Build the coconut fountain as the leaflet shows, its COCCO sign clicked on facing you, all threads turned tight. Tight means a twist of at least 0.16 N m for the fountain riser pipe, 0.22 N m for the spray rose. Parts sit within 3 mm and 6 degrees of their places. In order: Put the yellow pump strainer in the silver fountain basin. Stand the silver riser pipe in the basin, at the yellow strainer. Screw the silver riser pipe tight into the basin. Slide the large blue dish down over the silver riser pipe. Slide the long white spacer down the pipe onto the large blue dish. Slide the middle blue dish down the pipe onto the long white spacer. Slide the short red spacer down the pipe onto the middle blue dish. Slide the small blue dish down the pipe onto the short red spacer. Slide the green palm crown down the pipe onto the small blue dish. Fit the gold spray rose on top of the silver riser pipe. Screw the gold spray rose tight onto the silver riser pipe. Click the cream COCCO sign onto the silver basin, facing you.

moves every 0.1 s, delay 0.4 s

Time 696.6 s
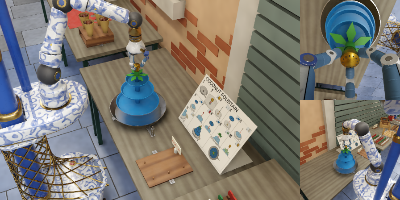C541 R482745597500600500403500477036t500473646i523513647m477513646e404660598

R500500500499443500500t500499500
R500500500499443500500
R500500500500443500500
R500499500500443501500
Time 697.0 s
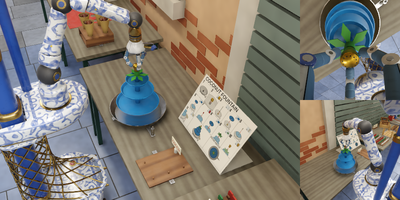C541 R482745597500600500448500414039t500472646i524513647m476514646e405658592

R500499499500443501500
R500500500500442500500
R500500500500442500500
R500500500500443500500
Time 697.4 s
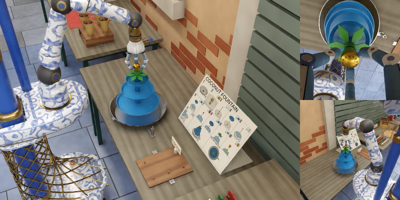C541 R482745597500600500541500409040t500472647i525514647m476514646e405657588

R500500500500443500500
R500500500499443500500
R500500500499443500500
R500500500499442501500
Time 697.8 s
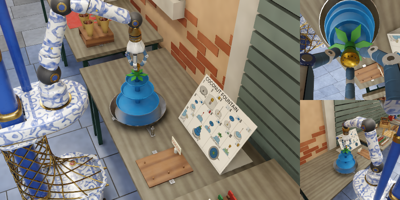C541 R482745597500600500596500472040t500472647i525514647m476514646e406656584

R500500499500442501500
R500500500500443500500
R500500500500443500500
R500500500499443500500
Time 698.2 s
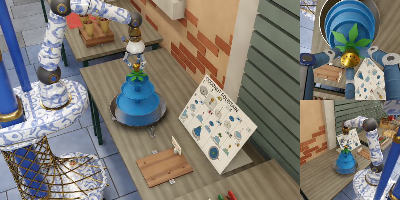C541 R482745597500600499589500546040t500472647i525514647m476514646e406656582

R500500500499443500500
R500500500499442500500
R500500499500442500500
R500500500500443501500e501500499
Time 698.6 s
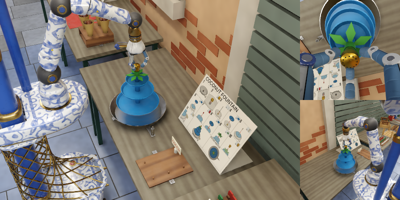C541 R482745597500600500523500597040t500472647i525514647m476514646e407656580

R500499500499443501500
R500500501499444500500
R500500500500451500500
R500500499500461500500
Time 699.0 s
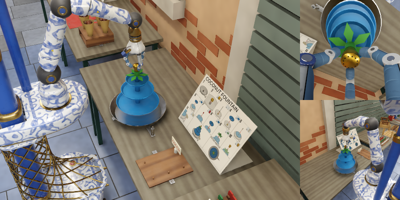C541 R482745597500600500432500574040t500472647i525514647m476514646e407656578

R500500500500478500500
R500500500500492500500
hold
hold
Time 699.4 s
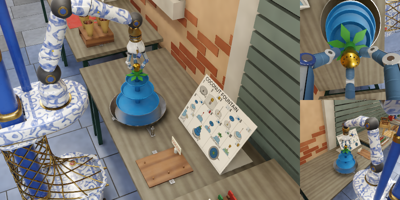C541 R482745597500600500401500516040t500472647i525514647m476514646e408656577

Rt500503500i497499500m502499500
Rt500505500i495498500m504497500
hold
Rt500505500i495497500m504497500
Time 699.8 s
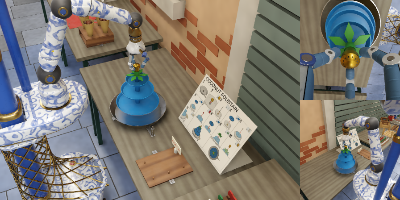C541 R482745597500600500400500503040t500472647i525514647m476514646e408656577

Rt500501500i499499500m501500500
Rt500506497i491495496m509495496
Rt500513494i483490491m517490492
Rt500517492i478487487m522487488
R500499500500503500500
R500499500500516500500
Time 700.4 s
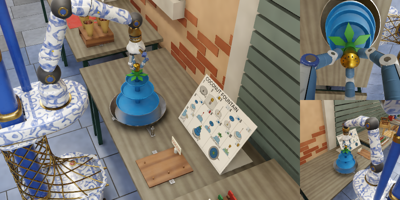C541 R482745597500600500400500503030t500477646i520512647m479512646e408656577

R500499500500531500500
R500499499500544499500m520488489
R500499499500553499500
R500499500501557500500
R500499500501558500500
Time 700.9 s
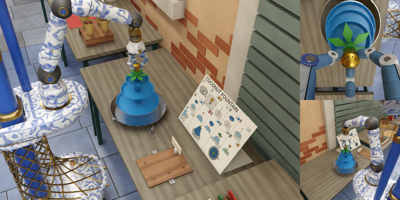C541 R482745597500600500406500534029t500478646i520511646m480512646e408656578

R500499500500558500500
R500499500500557500500
R500499500501557500500
R500499500501558500500i478489488
